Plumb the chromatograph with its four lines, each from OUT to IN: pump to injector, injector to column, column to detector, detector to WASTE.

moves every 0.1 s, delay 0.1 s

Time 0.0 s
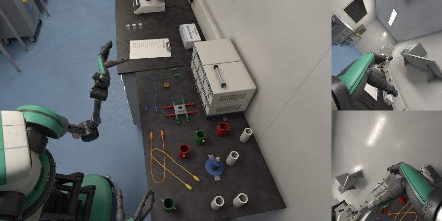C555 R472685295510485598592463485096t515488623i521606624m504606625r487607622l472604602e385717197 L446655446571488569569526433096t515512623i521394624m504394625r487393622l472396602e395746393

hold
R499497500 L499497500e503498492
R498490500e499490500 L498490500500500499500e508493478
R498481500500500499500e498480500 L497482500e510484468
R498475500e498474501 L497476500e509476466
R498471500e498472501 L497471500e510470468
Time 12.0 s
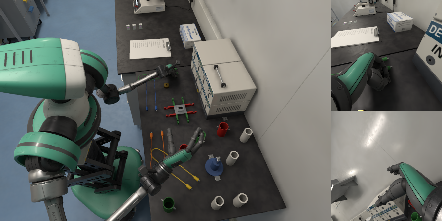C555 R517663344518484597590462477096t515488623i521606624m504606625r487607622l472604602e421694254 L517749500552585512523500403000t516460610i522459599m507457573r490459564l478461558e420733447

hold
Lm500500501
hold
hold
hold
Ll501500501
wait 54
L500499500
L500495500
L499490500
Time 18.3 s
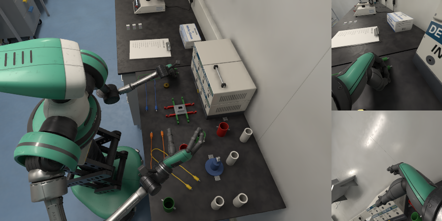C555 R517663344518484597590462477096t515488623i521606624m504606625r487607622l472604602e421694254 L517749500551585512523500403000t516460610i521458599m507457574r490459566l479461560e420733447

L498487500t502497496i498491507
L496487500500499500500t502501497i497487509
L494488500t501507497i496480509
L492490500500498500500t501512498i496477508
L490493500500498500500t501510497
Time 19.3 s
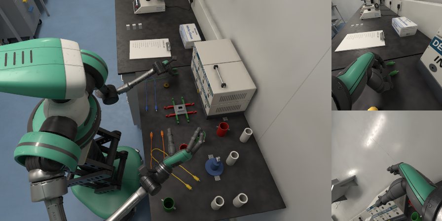C555 R517663344518484597590462477096t515488623i521606624m504606625r487607622l472604602e421694254 L511741500551585515527501404014t517473606i517433607m507457574r490459566l479461560e418733446

L500499500
hold
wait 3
L507501503500499499500
L515503507500498499500
L525505510500497500500e524494507
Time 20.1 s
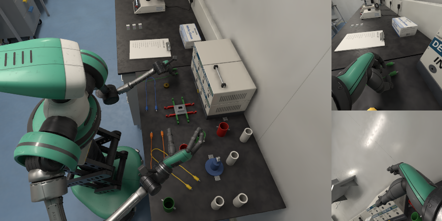C555 R517663344518484597590462477096t515488623i521606624m504606625r487607622l472604602e421694254 L513741501552584515528500404014t517473606i517433607m507457574r490459566l479461560e419733446

L531506513500497500500e530492509
L534507514500497500500e532490508
L531509513500497500500
L522511509
L511514505500499499500
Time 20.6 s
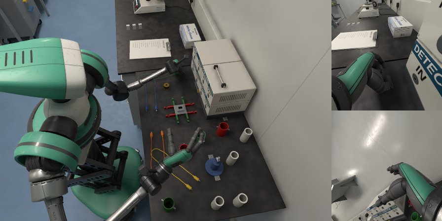C555 R517663344518484597590462477096t515488623i521606624m504606625r487607622l472604602e421694254 L529745507550585518533500405014t517473606i517433607m507457574r490459566l479461560e434729449

L501512501500499499500
L493508498
L488504496
L485503494
L484503493
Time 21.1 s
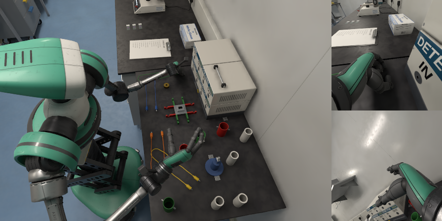C555 R517663344518484597590462477096t515488623i521606624m504606625r487607622l472604602e421694254 L527749507551584518533500406014t517473606i517433607m507457574r490459565l479461560e433729448

L484503494r500501501
L484503494
L485502494r500501502
L485501494
L485500495r500499500
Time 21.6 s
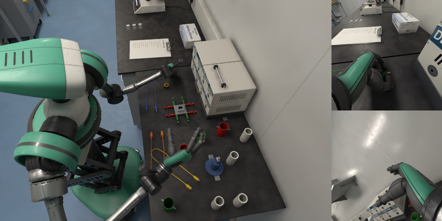C555 R517663344518484597590462477096t515488623i521606624m504606625r487607622l472604602e421694254 L519750504551584518533500406014t517473606i517433607m507457574r490461567l479461560e426732446

L487500496e487502500
L491500497
L495500498
hold
hold
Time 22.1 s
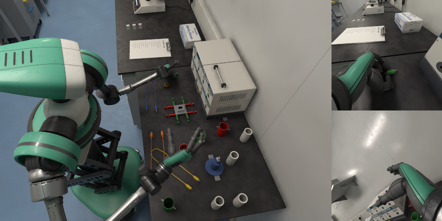C555 R517663344518484597590462477096t515488623i521606624m504606625r487607622l472604602e421694254 L514750502551584518534500406014t517473606i517433607m507457574r490460566l479461560e420733445

hold
hold
hold
L501500500
hold
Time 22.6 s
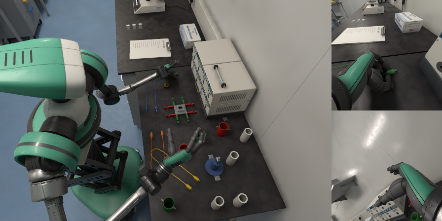C555 R517663344518484597590462477096t515488623i521606624m504606625r487607622l472604602e421694254 L514750502551584518534500406014t517473606i517433607m507457574r490460566l479461560e420733445

hold
hold
hold
hold
hold
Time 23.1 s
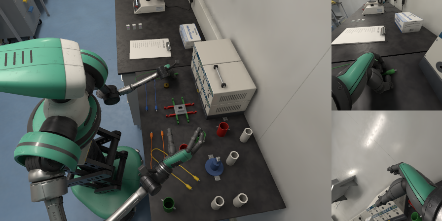C555 R517663344518484597590462477096t515488623i521606624m504606625r487607622l472604602e421694254 L515750502551584518534500406014t517473606i517433607m507457574r490460566l479461560e420733445

hold
hold
hold
hold
hold
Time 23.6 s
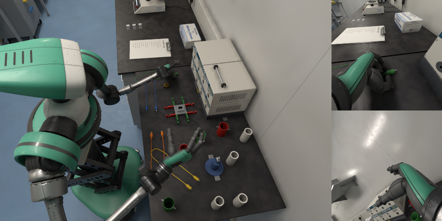C555 R517663344518484597590462477096t515488623i521606624m504606625r487607622l472604602e421694254 L515750502551584518534500406014t517473606i517433607m507457574r490460566l479461560e420733445

hold
hold
hold
hold
L502501501
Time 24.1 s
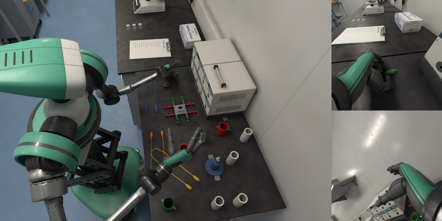C555 R517663344518484597590462477096t515488623i521606624m504606625r487607622l472604602e421694254 L515750502551584518534500406014t517473606i517433607m507457574r490460566l479461560e420733445

L504501501
L505501500500500501500
L504501500
hold
L501501500t500496500i500504500
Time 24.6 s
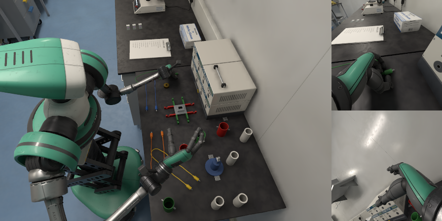C555 R517663344518484597590462477096t515488623i521606624m504606625r487607622l472604602e421694254 L516751503550585518534501406014t517473606i517433607m507457574r490460566l479461560e422733445

Lt500495500
Li501505500
Li501505500
L500501501t500498500i501505500
Lt500498500i500505500
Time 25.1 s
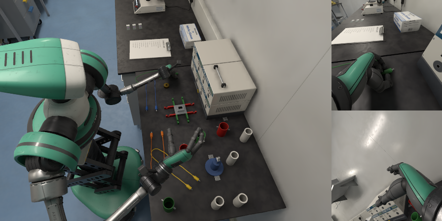C555 R517663344518484597590462477096t515488623i521606624m504606625r487607622l472604602e421694254 L517751503550585518533501406006t518469606i518440608m507457574r490460566l479461560e422733445

Lt500497500i500505500
L500502500t500494497i501507497m500500499r500500499l500500499
L500502500t502482490i504517489m500500497r500500497l500500497
Lt503473482i506524481
Lt504472481i506525480m500500497r500500497l501500497
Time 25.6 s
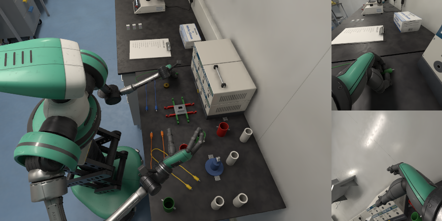C555 R517663344518484597590462477096t515488623i521606624m504606625r487607622l472604602e421694254 L517751503550585518534501406001t518466605i519443607m507457572r490460565l479461558e422733445

Lm500500497r500500497l501499497
Lm500500497r500500497
Lm500500497r500500497l500500498
Lm500500497r500500497l500500498
L500501500
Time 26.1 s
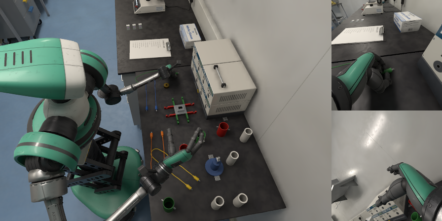C555 R517663344518484597590462477096t515488623i521606624m504606625r487607622l472604602e421694254 L517751503550585518533501406000t518465606i518443608m507456567r490460560l479460554e422733445

L500499500m500500497r500499497l500499498
L500494500
L500485499t503476483i506525481m500499497l500499498
L501476497499500499500t503480487i505522485m500499497r500499498l500499498
L504469492496501499500t502483490i504518488
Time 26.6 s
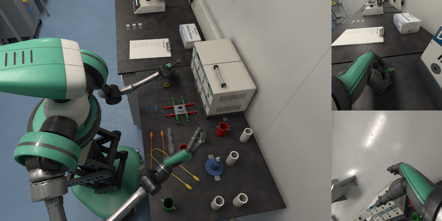C555 R517663344518484597590462477096t515488623i521606624m504606625r487607622l472604602e421694254 L517747502550585518534500406000t518464606i518443608m507456563r490459557l478459551e423733445

L507466485494503499500t501488493i503514491m500499498
L510465478491505498500m500499499r499499499
L512466472488506498500m500499500r499498500e524494499
L513466469487506498500
L514466468486506498500t502485491i503515490m500500501
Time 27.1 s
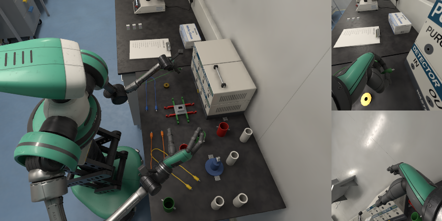C555 R517663344518484597590462477096t515488623i521606624m504606625r487607622l472604602e421694254 L521730491553585502527485405002t517465606i519443608m507454561r490457555l478458550e432731445

L515467467486506498500t503482489i504518488
L515469468486507498500t503480488i504519486
L513472471488506499500t502485491i503516490r500500499
L510477477490505499500t502486492i503514491
L507483483493504500500t502487493i503514492
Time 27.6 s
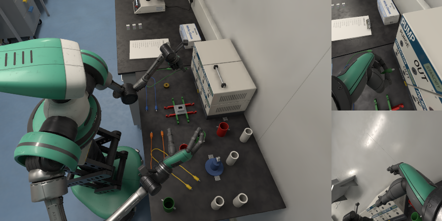C555 R517663344518484597590462477096t515488623i521606624m504606625r487607622l472604602e421694254 L529713473555580475516461409002t518465606i519443608m507454562r490457555l478458550e450724440

L505490490495502500500t501487493
L502495495r500500501l500500501
hold
hold
L500500501
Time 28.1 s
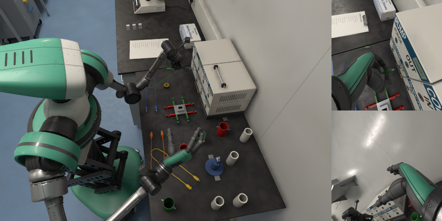C555 R517663344518484597590462477096t515488623i521606624m504606625r487607622l472604602e421694254 L530711470554579471515457411002t518465606i518443608m507454562r490457556l478458551e453722439

hold
hold
hold
L507501501499499502500e509495495
L516502502499497504500e517489493
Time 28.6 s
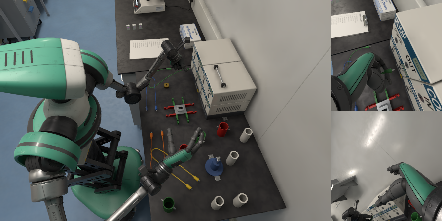C555 R517663344518484597590462477096t515488623i521606624m504606625r487607622l472604602e421694254 L531711470554579471515457411002t518465606i518443608m507454562r490457556l478458551e454721438

L523502503499496506500
L525502503500496506500
L521501503500497504500t502486492i503515491
L515500502t502483490i504517488
L508499502r500500499
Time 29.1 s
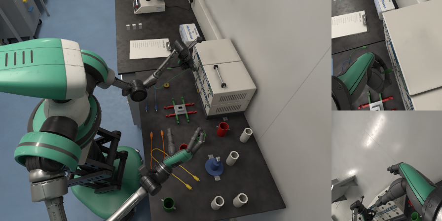C555 R517663344518484597590462477096t515488623i521606624m504606625r487607622l472604602e421695254 L542712471548583473523457413002t518465606i519443608m507454562r490457556l478458551e463714438

L505499501t502487493i503514492
Lt502486492i503515491
Lt503483490i504517488
Lt504480488i505520486
Lt504478486i505522484
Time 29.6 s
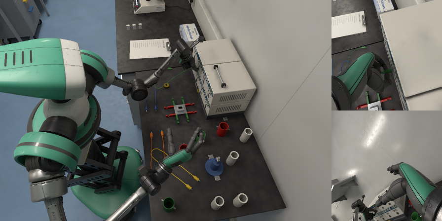C555 R517663344518484597590462477096t515488623i521606624m504606625r487607622l472604602e421695254 L543712472549583473524458413002t517465606i518443608m507454562r490457556l478458551e463713438

Lt505475483i506524481
Lt505473481i507526479
hold
hold
L504500501i507526478
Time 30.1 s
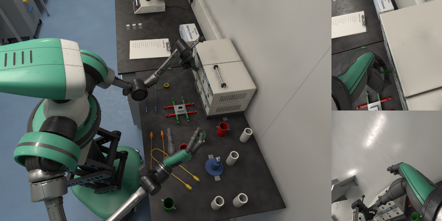C555 R517663344518484597590462477096t515488623i521606624m504606625r487607622l472604602e421694254 L543712472549583473524458413001t517465606i518443608m507454562r490457556l478458551e463713438

L506500502
L507500502
L508500502
L510500502
L511500502
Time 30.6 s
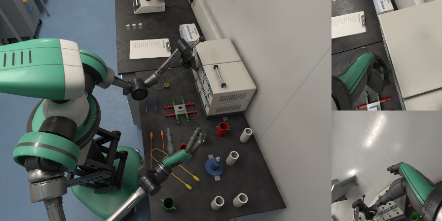C555 R516663344518484597589461477096t515488623i521606624m504606625r487607622l472604602e421694254 L544712472549583473524457413001t515464606i518442608m507454562r490457556l478458551e464713438

L501501500
hold
L500501500
hold
hold
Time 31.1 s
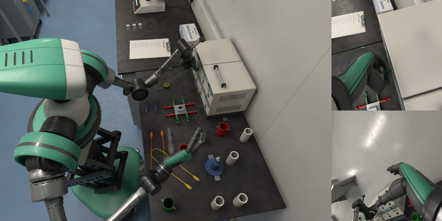C555 R517663344518484597590462477096t515488623i521606624m504606625r487607622l472604602e421694254 L544712472549583473523458413001t515464606i518442608m507454562r490457556l478458551e464713438

hold
L500500500
L498500500
hold
Lt505476483i506524481
Lt505474480i506526478
hold
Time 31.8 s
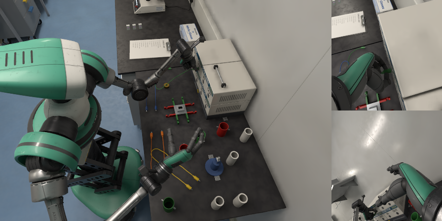C555 R517663344518484597590462477096t515488623i521606624m504606625r487607622l472604602e421694254 L544712472549583473523458412001t516464606i518443608m507454562r490457556l478458551e464713438

hold
L501499501
L503499501
L505499501
L507499502
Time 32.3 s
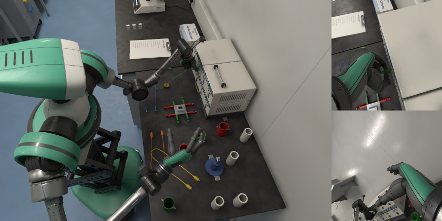C555 R517663344518484597590462477096t515488623i521606624m504606625r487607622l472604602e421694254 L544712472548583473523458413001t515464606i519442608m507454562r490457556l478458551e464713438

L508500502
L509500502
L511500502
L512500502
L513500502
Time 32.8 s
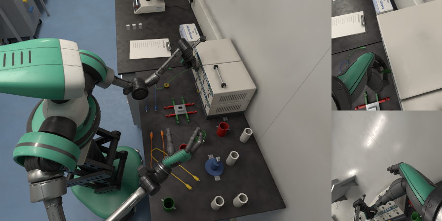C555 R516663344518484597589461477096t515488623i521606624m504606625r487607622l472604602e421694254 L545712472549583473524457413000t511463605i518442608m507454562r490457556l478458551e465712438

L513499502
L503502501500500500500
L502501500
L502500500
hold
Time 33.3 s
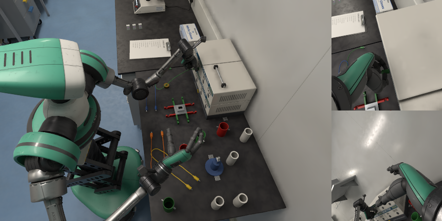C555 R517663344518484597590462477096t515488623i521606624m504606625r487607622l472604602e421694254 L546713472549583473525457413000t510463604i519442608m507454562r490457556l478458551e465712438

hold
hold
L502498500500502499500
L501498500501503498500
hold
hold
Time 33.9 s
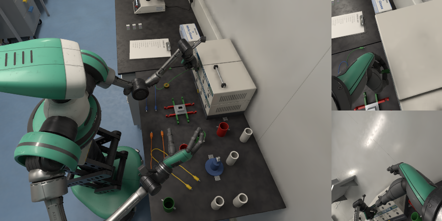C555 R517663344518484597590462477096t515488623i521606624m504606625r487607622l472604602e421694254 L546712472549583473523458412000t511463604i519442608m507454562r490457556l478458551e465712438

L499498500
L498498500
L498498500
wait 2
L501498500500501499500t505486492i503515491
L503498500t499500500i500501500
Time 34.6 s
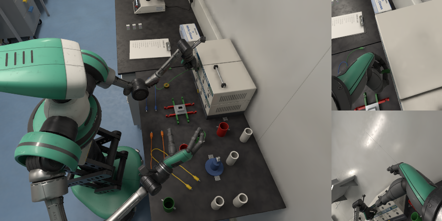C555 R517663344518484597590462477096t515488623i521606624m504606625r487607622l472604602e421694254 L546713472549583473522458412000t512463605i519442608m507454562r490457556l478458551e464713438

L503498500500501499500t500501500i500499500
Lt501502500i501499500
Lt501502499i500499499
Lt501503499i501499499
Lt503507501i499495499m500501504r500502504l501501503
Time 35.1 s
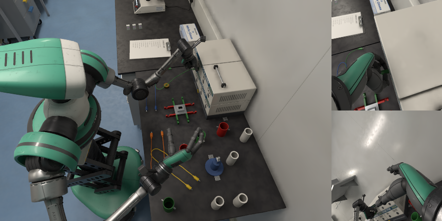C555 R517663344518484597590462477096t515488623i521606624m504606625r487607622l472604602e421694254 L547712472550582472521458412004t511466605i519439608m507454562r490457556l478458551e464712438

Lt504505502i499495500m500501506l500501503
Lt505503502m500501506r500503504l501502506
L499497501t503503501i499497500m499500506r500501505
L497494503t502502500m499500505l500500503
L494487504i500499500m500501505r500499503l500500502
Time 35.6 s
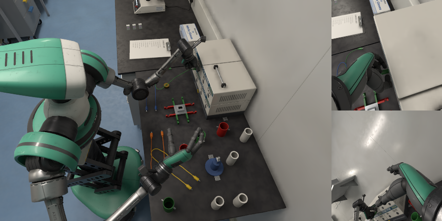C555 R517663344518484597590462477096t515488623i521606624m504606625r487607622l472604602e421694254 L546711472550582472521458412013t516472606i517433608m506456570r490460562l479461557e465712438

L490483505r500500502l500500502
L485484508502501500500r500500502
L481489512504501500500r500500502e495504503
L476501518506502500500e487513502
L472513522507503499500e477521505
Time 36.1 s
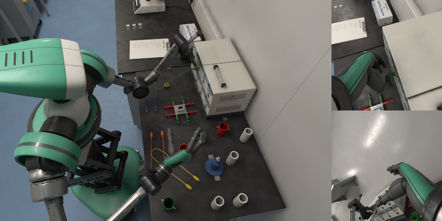C555 R517663344518484597590462477096t515488623i521606624m504606625r487607622l472604602e421694254 L539705477549583474520461410013t517473606i517433608m507457574r490460566l478460559e463713440

L469524526509503499500
L469529528510503499500
L469531529510503499500
L469531529510504498500
L468531529510504498500e452521504
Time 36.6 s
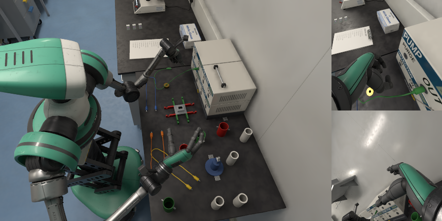C555 R517663344518484597590462477096t515488623i521606624m504606625r487607622l472604602e421694254 L525717490550585484514474404013t517473606i518433608m507457574r490460566l478460559e448725443

L468532529510503498500e445517511
L468531529510503498500e444513510
L469531528510503498500e447510504
L472528525509503498500e450505506
L476524521508502498500e456501507
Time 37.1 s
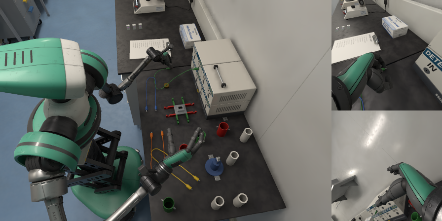C555 R517663344518484597590462477096t515488623i521606624m504606625r487607622l472604602e421694254 L509733506552585496506491401013t517473606i518433608m507457574r490460566l478460559e421733447

L482517516506501498500e469499503
L488511510503501499500
L494505505
hold
hold
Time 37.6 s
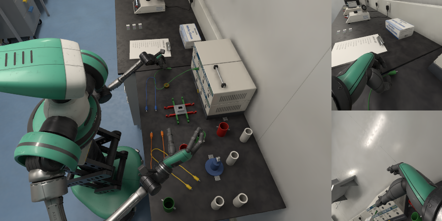C555 R517663344518484597590462477096t515488623i521606624m504606625r487607622l472604602e421695254 L500741514554584502503500400013t517473606i518433608m507457574r490460566l478460559e406733448

hold
L504503501
L507507502501501500500
L511512504
L512516504500502501500
L510517504
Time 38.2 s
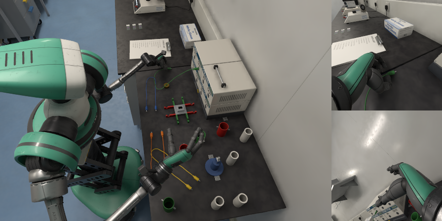C555 R517663344518484597590462477096t515488623i521606624m504606625r487607622l472604602e421695254 L503744515554584502502501400013t517473606i518433608m507457574r490460566l478460559e408733449

L506516502
L502512501
L500507500
hold
L500501500
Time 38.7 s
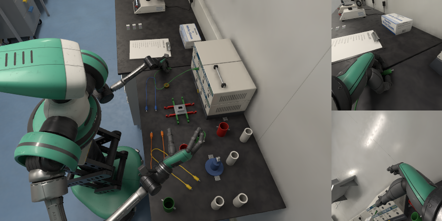C555 R517663344518484597590462477096t515488623i521606624m504606625r487607622l472604602e421695254 L506751516554584501501500400013t517473606i518433608m507457574r490460566l478460559e409733448

hold
hold
hold
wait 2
L499500500
hold
